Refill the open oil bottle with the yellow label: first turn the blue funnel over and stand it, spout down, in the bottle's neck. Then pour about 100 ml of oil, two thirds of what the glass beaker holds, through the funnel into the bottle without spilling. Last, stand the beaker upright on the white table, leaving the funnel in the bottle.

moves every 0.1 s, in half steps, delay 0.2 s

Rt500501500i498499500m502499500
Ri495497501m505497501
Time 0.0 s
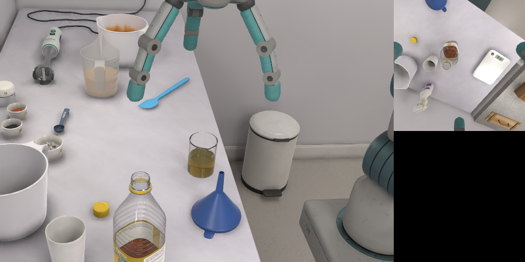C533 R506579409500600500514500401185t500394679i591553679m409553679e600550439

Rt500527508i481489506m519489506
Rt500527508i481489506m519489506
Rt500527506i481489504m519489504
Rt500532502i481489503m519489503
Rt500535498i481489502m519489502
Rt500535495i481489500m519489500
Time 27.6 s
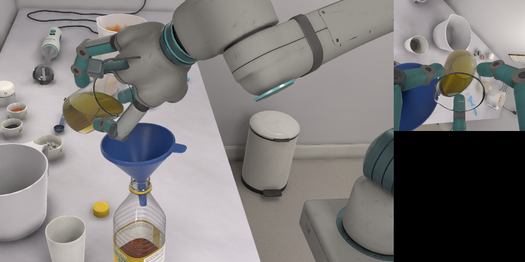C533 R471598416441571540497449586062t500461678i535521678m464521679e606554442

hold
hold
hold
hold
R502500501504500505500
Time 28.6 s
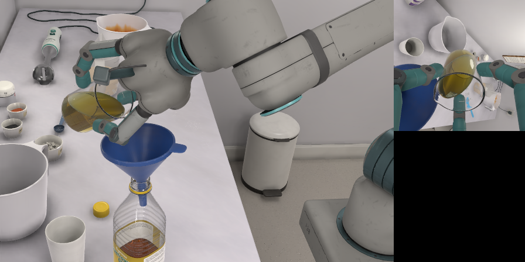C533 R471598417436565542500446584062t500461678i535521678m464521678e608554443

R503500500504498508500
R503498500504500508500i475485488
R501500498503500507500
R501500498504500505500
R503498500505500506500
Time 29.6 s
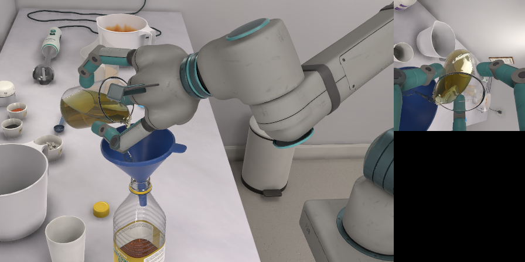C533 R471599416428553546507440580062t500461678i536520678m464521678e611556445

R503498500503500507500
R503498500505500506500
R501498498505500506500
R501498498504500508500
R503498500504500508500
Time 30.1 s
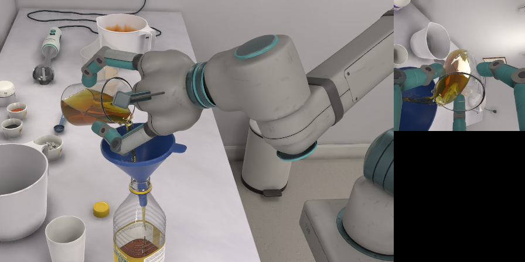C533 R472598416425546548511437577062t500461678i536520678m464521678e612556446

R503498500504500505500
R501498498504500505500
R501498498504500508500
R504498498504500508500
R504496498504500505500
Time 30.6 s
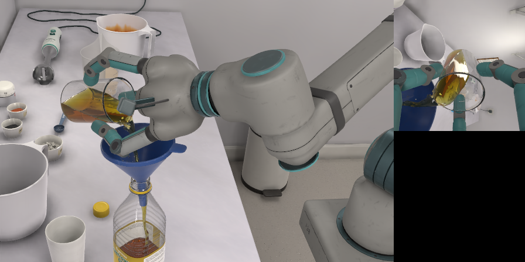C533 R472598416423540550515435575062t500461678i536520678m464521678e612557446

R501496498504500505500
R501496498504500508500
R503498500504500508500
R503496500505500506500
R503496500504500505500
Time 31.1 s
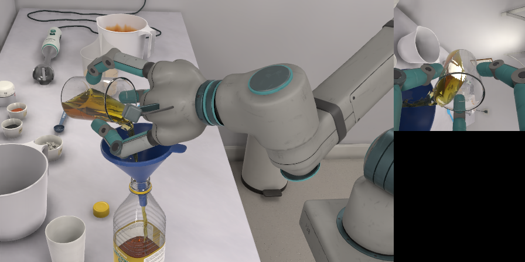C533 R473597415421533551519434572062t500461678i536520678m464521678e612557446

R503498500503500507500
R500498500
hold
hold
hold
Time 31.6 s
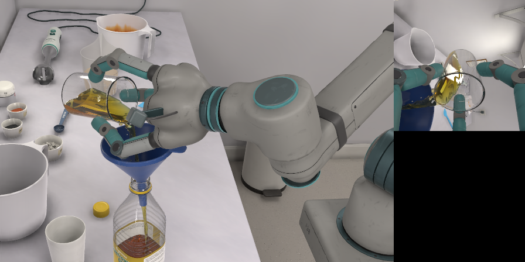C533 R473596415419528552522433571062t500461678i536520678m464521678e612558447

hold
hold
hold
hold
hold
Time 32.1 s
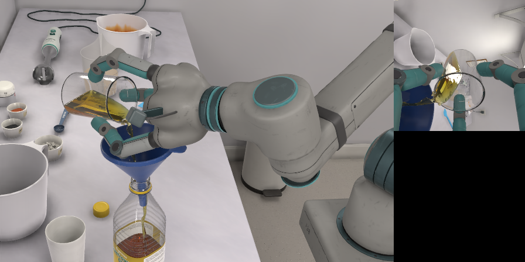C533 R473596415419528552522433571062t500461678i536520678m464521678e612558447

hold
hold
hold
hold
hold
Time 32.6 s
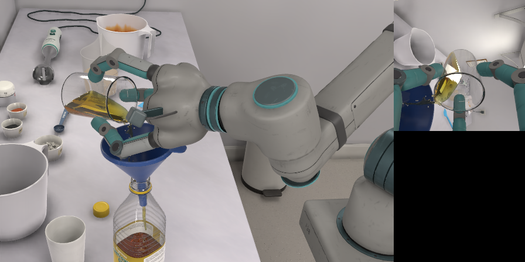C533 R473596415419528552522433571062t500461678i536520678m464521678e612558447

hold
hold
R499500502498500496500
R499502502494500491500
R496504502492500484500
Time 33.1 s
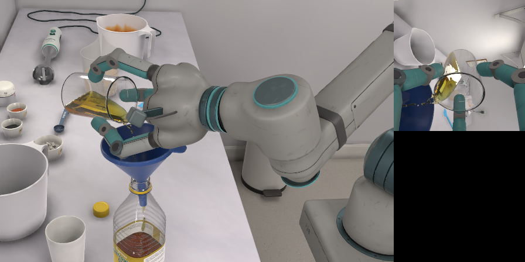C533 R473596415419528552522433571062t500461678i536520678m464521678e612558447

R494504505489500480500
R494502505486500478500
R492502504484500474500
R492498504484500474500
R495496504484500474500
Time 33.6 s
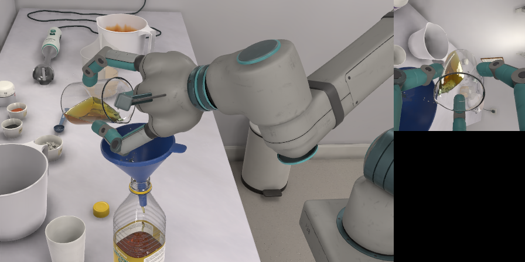C533 R472598416426547548510438578062t500461678i536520678m464521678e612556446

R496494502486500478500
R496492502488500482500
R496494502490500486500
R497494500493500490500
hold
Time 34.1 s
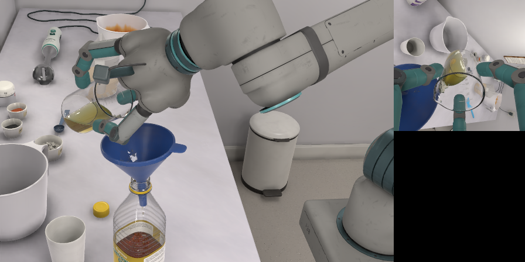C533 R471598417438568540498448585062t500461678i536520678m464521678e608554443

hold
hold
hold
hold
hold
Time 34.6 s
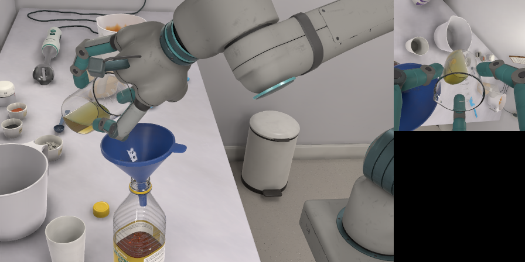C533 R470598416441571538496450587062t500461678i536520678m464521678e607554442

hold
hold
hold
hold
hold
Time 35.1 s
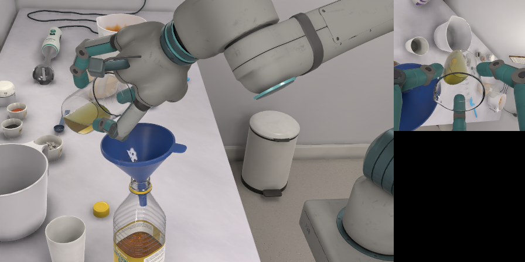C533 R470598416441571538496450587062t500461678i536520678m464521678e607554442

hold
hold
hold
hold
hold
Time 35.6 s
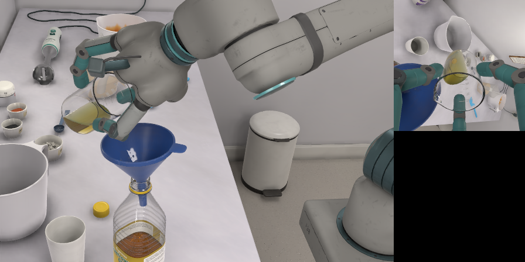C533 R470598416441571538496450587062t500461678i536520678m464521678e607554442

hold
hold
hold
hold
hold
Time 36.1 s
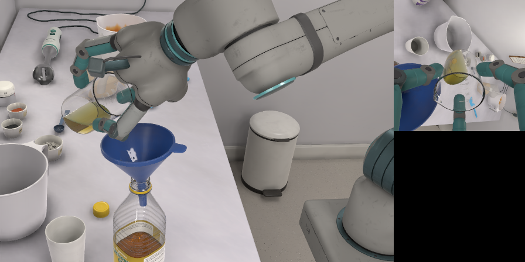C533 R470598416441571538496450587062t500461678i536520678m464521678e607554442

hold
hold
hold
hold
hold
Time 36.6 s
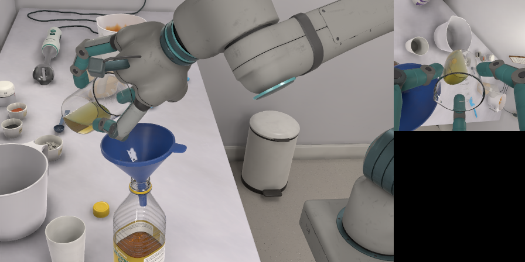C533 R470598416441571538496450587062t500461678i536520678m464521678e607554442

hold
hold
hold
hold
hold
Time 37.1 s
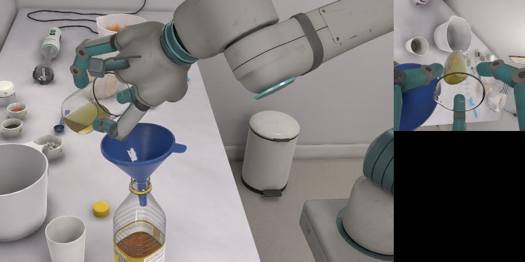C533 R470598416441571538496450587062t500461678i536520678m464521678e607554442

hold
hold
hold
hold
hold
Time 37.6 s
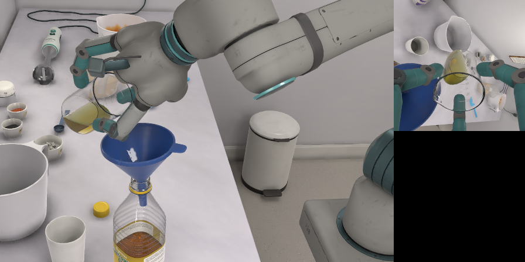C533 R470598416441571538496450587062t500461678i536520678m464521678e607554442

hold
hold
hold
hold
hold
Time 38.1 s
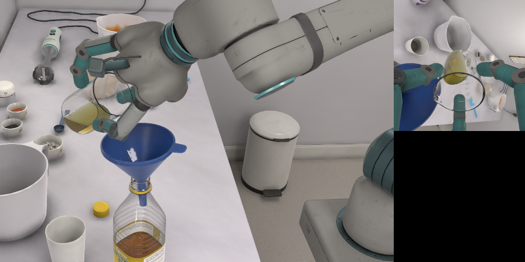C533 R470598416441571538496450587062t500461678i536520678m464521678e607554442

hold
hold
hold
hold
hold
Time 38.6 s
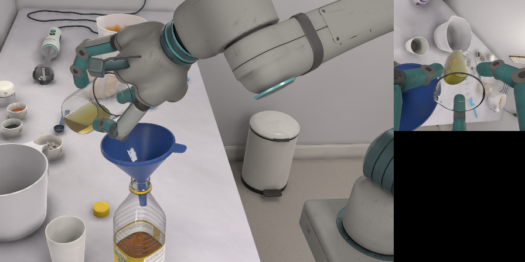C533 R470598416441571538496450587062t500461678i536520678m464521678e607554442

hold
hold
hold
hold
hold
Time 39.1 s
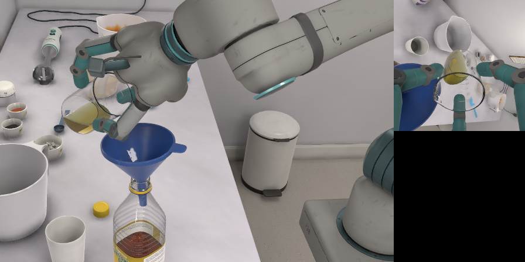C533 R470598416441571538496450587062t500461678i536520678m464521678e607554442

hold
hold
hold
hold
hold
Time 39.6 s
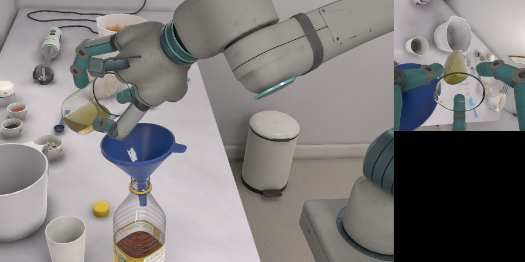C533 R470598416441571538496450587062t500461678i536520678m464521678e607554442

hold
hold
R494494508501500498500
R489490519500500497500
R487494542496500492500
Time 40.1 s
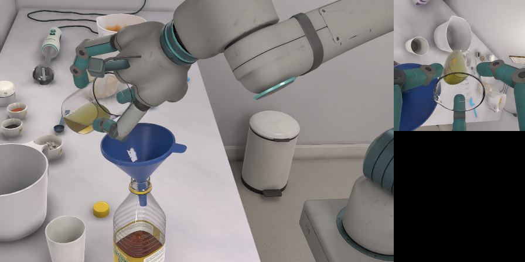C533 R470598417441571538496450586062t500461678i536520678m464521678e607554442

R491500565494502488500
R499514585489504485500
R508528596488506482500
R516536599488512482500
R524542595488518482500
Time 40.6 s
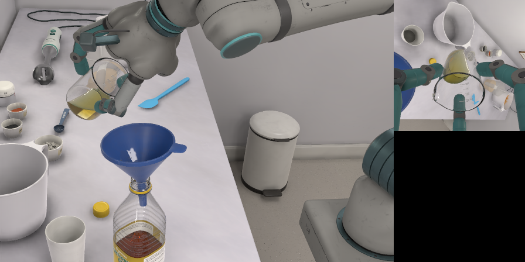C533 R469600433450579534493457590062t500461678i536520678m464521678e606554443

R529548591489520485500
R530552590490520486500
R532554586490522486500
R534556583490522486500
R537560580489520488500
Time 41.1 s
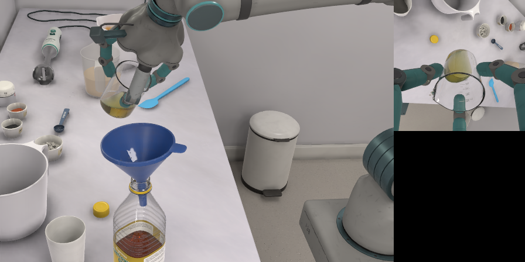C533 R476613459468590531502468595062t500461678i536520678m464521678e606553444

R539564577486520488500
R542566572486522488500
R545566568488522489500
R547570565486520488500
R548572563484522488500
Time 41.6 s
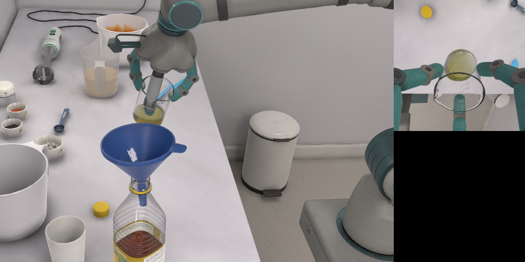C533 R488632481485596524519479596062t500461678i536520678m464521678e604554445

R552576559484524488500
R554576552484524488500
R554576545483526490500
R553576540481526492500
R551574531482524495500
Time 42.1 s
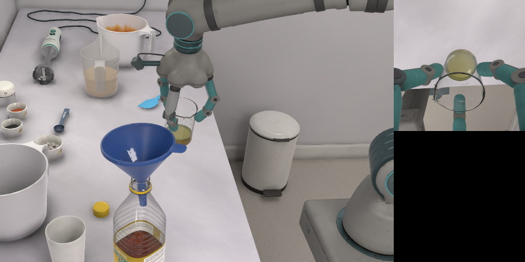C533 R502653496499600509538492592062t500461678i536520678m464521678e599555448

R551572521486520495500
R538560512492512497500i474486488m525484488
R525546506
R513532502
R504522501
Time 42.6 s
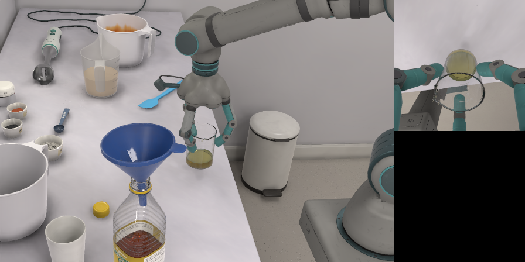C533 R515672502504600495554502584062t500461678i536521678m464521678e594558452

R500516500
R498512499
hold
R500500500
hold
